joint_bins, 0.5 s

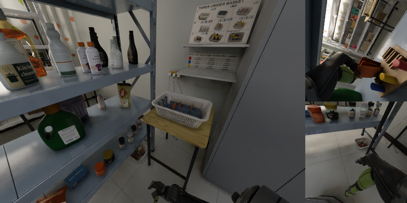R joints -8 29 -32 86 12 -27 61, 348 -173 443, 0 46 -89, 96 -24 -13, 96, tips 15 -10 124, 21 99 126, 4 103 125, -13 104 121, -28 103 103. L joints 54 42 -3 55 0 -52 -4, 622 682 904, 14 61 -78, -88 -29 -39, 0, tips 15 -40 124, 24 -52 125, 5 -53 125, -9 -40 59, -21 -40 53. Torso joints 291. Base. Head -29 29. Camera 101 -42 1287, 77 -42 -48, -48 -88 0

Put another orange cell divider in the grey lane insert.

128 128 128 128 128 128 128 255 128 128 128 128 128 128 128 128 128 128 128 128 128 128 128 97 125 139 191 112 110 155 0 128 128 128 128 128 128 128 128 128 127 127 128 128 128 128 128 128 128 128 128 128
